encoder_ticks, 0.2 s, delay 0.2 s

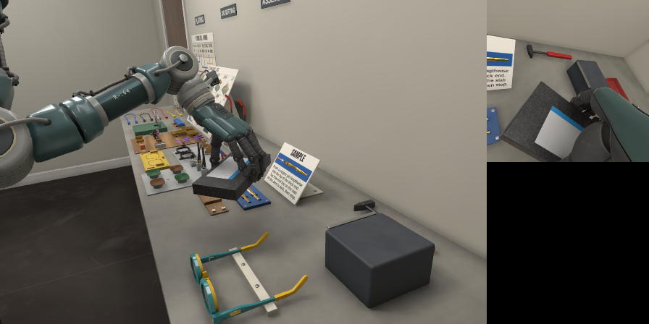R joints -24 25 31 119 -1 -92 66, 281 -500 135, 0 1 -100, 10 -99 -1, 84, tips 15 -1 125, 21 97 125, 4 98 125, -12 98 122, -27 92 108. Torso joints 850. Base. Camera -232 -855 382, 78 51 -35, 52 -85 -7
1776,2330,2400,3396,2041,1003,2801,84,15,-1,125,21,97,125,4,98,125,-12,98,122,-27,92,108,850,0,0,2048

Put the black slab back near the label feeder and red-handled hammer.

1904,2359,2402,3261,1986,925,2880,69,16,46,120,20,65,125,5,85,125,-12,90,123,-29,95,107,851,0,0,2048
